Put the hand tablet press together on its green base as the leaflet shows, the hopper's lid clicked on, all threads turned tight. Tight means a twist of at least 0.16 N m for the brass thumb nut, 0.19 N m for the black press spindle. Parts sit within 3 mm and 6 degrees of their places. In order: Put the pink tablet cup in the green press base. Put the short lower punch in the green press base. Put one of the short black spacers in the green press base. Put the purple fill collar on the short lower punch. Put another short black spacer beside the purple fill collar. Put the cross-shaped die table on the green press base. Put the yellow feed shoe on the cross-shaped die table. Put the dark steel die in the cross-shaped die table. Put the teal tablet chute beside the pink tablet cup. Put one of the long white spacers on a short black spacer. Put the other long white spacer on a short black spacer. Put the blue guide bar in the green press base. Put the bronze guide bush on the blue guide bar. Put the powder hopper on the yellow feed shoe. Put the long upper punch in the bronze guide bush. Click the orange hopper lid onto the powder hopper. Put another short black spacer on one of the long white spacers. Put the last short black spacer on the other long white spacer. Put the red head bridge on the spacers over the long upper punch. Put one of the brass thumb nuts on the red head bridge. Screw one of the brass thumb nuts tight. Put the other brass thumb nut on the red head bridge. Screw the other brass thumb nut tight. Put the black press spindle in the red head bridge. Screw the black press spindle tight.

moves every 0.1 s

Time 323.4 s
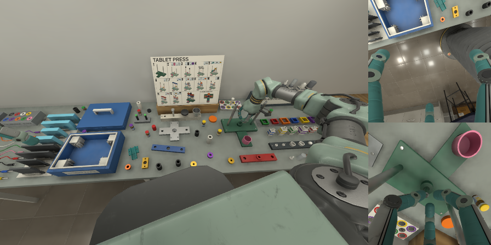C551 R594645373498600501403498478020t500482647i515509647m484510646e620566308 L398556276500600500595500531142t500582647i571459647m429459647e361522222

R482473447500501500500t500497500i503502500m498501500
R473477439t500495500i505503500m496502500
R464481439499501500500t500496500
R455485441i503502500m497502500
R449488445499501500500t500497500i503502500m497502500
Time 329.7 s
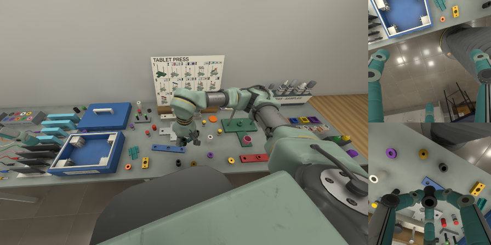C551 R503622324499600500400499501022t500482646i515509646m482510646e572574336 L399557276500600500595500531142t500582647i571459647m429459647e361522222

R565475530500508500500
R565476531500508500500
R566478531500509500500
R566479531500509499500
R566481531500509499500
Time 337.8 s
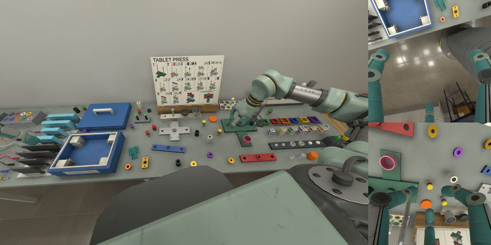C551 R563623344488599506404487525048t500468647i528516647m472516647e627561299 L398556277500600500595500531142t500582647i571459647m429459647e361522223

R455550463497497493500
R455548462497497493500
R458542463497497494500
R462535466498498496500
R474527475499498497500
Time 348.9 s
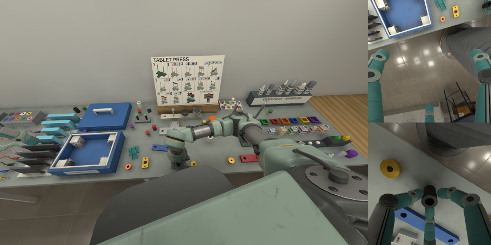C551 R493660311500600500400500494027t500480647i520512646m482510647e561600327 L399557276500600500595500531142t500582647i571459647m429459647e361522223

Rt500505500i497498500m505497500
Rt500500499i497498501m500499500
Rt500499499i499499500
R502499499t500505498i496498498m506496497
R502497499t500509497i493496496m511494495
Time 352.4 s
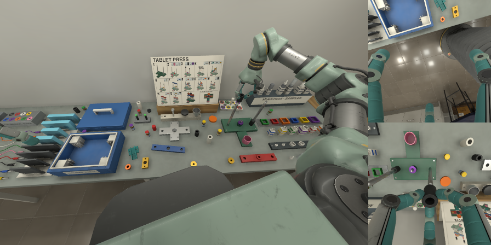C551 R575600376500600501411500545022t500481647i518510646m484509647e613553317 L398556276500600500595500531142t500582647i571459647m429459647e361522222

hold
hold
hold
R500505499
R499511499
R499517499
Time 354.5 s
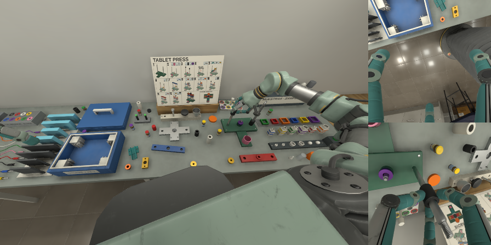C551 R575627375460589520420455540023t500483645i518512647m483510648e627565299 L398556277500600500595500531142t500582647i571459647m429459647e360522223

R501522498506500513500i491492495
R500533499505500509500i491495496m513492493
R499544499t500504499i491496496
R498548499
R498545499i490497496m514492493
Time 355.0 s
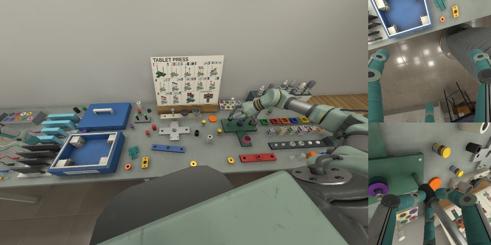C551 R576643375449582525427443537022t500484645i518509646m481510648e627572297 L398556277500600500595500531142t500582647i571459647m429459647e360522223

R498538499
R498528499e491516506
R498520499t500503500i489497495m515493492e493511505
R498510500
R497504499
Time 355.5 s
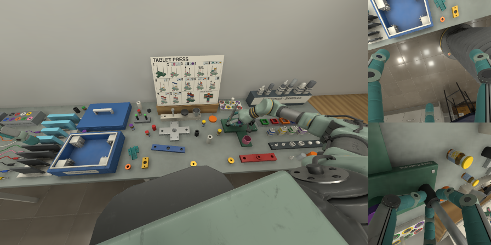C551 R576655375449582526427443537022t500486644i518511646m481511648e624578298 L398556277500600500595500531142t500582647i571459647m429459647e360522223

R497502499
hold
Ri488497495
Rt500501500i491497496m512493494
Rt500500501i497499499m504498498
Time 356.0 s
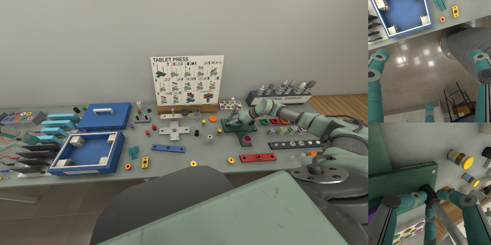C551 R576655375449582526427443537022t500486644i518512646m481512648e624578298 L398556277500600500595500531142t500582647i571459647m429459647e360522223

R497502499500500501500t500499500i501500500m499500500
Rt500497501i502500500m498501500
R498500499t500498501i500499500m500499500
R503492497500499500500t500498501i501500500m500500499
R509482495t500495500i503502500m497501499
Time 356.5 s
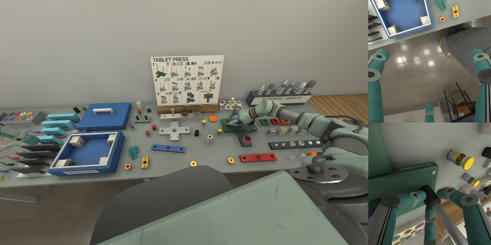C551 R576655375449582526427443537027t500484645i519512646m479513649e624578298 L398556277500600500595500531142t500582647i571459647m429459647e360522223

R516469492501498499500t500483501i511506500m489506498
R521458490503495498500t500493501i503502500m498501499
R524445493506489494500t500489501i508504500m494503499
R522436498508482491500m498501500
R514430502510476488500t500487501i511506500m491505500
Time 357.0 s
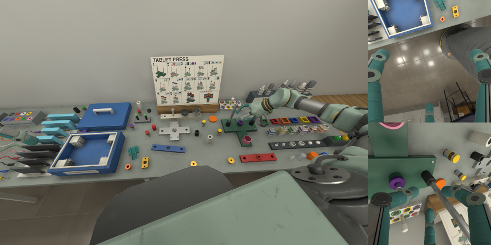C551 R585635372451584525419446523049t500469646i529517647m472517647e630564293 L398556276500600500595500531142t500582647i571459647m429459647e360522223

R504429502511473487500t500496501i503502500m497501500
R490433500512472487500t500490500i507504500m492504499
R477441498511472487500t500496500i502501500m497502500
R461453495511471487500t500491500i507504500m492505500
R449464494511469487500t500497500i503502500m497502500
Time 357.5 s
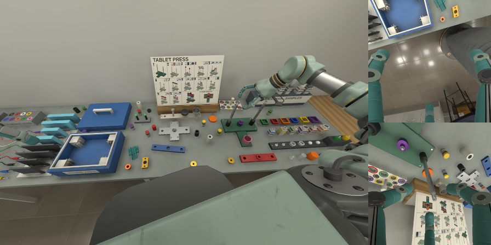C551 R580607372460589520410465475069t500457647i536521647m464521647e630558295 L398556277500600500595500531142t500582647i571459647m429459647e360522223

R437478493510465486500t500492500i507504500m493504500
R431490492510463485500t500497500i503502500m497502500
R429501492510461485500t500493500i507504500m493504500
R430508491509461486500t500497500i503502500m496502500
R432514492508460487500t500492500i507504500m493504500
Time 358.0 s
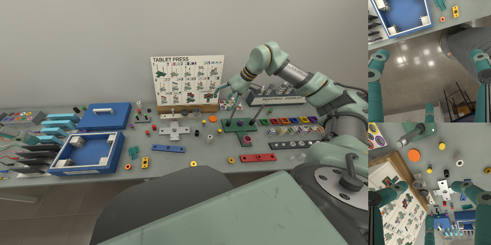C551 R549603369471595514436492423086t500449647i544526647m456526647e616563313 L398556277500600500595500531142t500582647i571459647m429459647e361522223

R433518492507460487500t500496500i503502500m497502500
R435523493506460488500t500493500i507504500m493504500
R435527494504460488500t500496500i504502500m496502500
R436531495503460489500t500493500i507504500m493504500
R436533496503460490500t500497500i503502500m497502500
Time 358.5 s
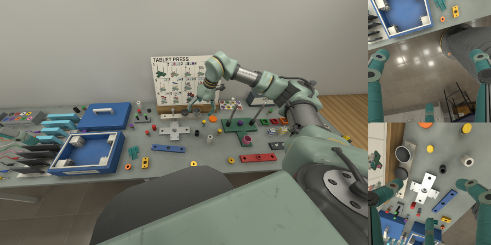C551 R518615366484598507497507400103t500440647i551530647m448530647e591566331 L398556276500600500595500531142t500582647i571459647m429459647e361522222

R439537497502461491500t500495500i505502500m496502500
R441540499501462491500
R444543501500465492500
R447546504500467494500
R456546506499472495500
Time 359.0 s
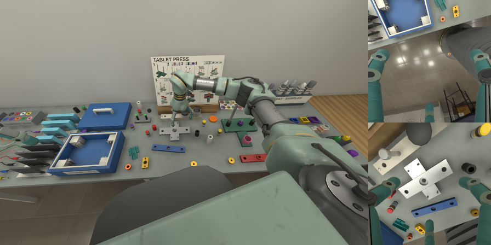C551 R491635367496600502555504417112t500436647i556532647m445532647e559571339 L399556276500600500595500531142t500582647i571459647m429459647e361522222

R465544508499477496500
R477534508500484497500
R487525507500489499500
R495513504
R500505501500498500500
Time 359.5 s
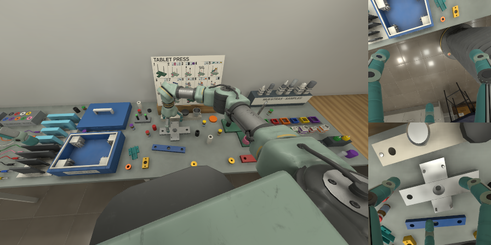C551 R480650370500600499575499433112t500436647i556532647m445532647e541577337 L399556276500600500595500531142t500582647i571459647m429459647e362522222

hold
R501498499
hold
hold
hold
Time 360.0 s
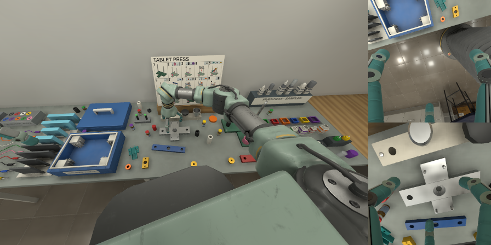C551 R480650370501600500575499434112t500436647i556532647m445532647e541577337 L399556276500600500595500531142t500582647i571459647m429459647e361522222

R503498500
hold
hold
hold
hold
R501506500
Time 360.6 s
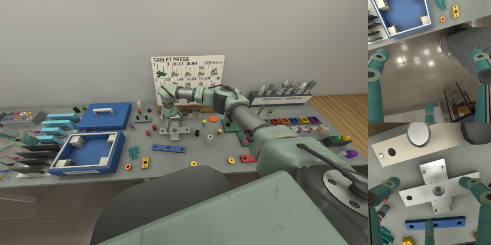C551 R480650371500600500575499434112t500436647i556532647m445532647e541577337 L399556276500600500595500531142t500582647i571459647m429459647e361522222

R500513500
R500519500
R500520499
R501520499
R501520499
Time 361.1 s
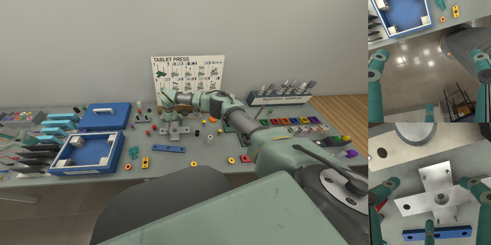C551 R480660371501600499575499434112t500436647i556532647m445532647e538581335 L399556276500600500595500531142t500582647i571459647m429459647e361522222

R501518499501500501500
R501515499
R502509499
hold
R501499499
Rt500506500i497499500m502499500
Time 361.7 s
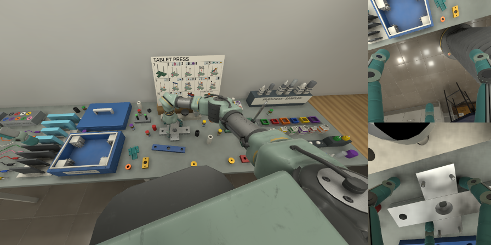C551 R480665371500600500575500434112t500436647i556532647m445532647e537585334 L399556276500600500595500531142t500582647i571459647m429459647e361522222

Rt500507500i496498500m503498500
hold
Rt500502500i496498500m503498500
Ri496498500m503498500
Ri496498500m503498500
Rt500502500i501500500m503498500
Rt500503500i501501500m503498500
Rt500503500m504498500
